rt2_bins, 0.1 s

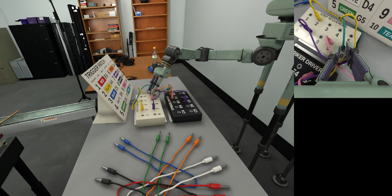R 879 278 85, 42 45 -79, 73 -69 0, 18. Base. Camera 727 1008 447, 22 -84 -49, -97 -22 -6

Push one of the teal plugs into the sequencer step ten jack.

0 128 128 128 128 128 128 217 128 128 128
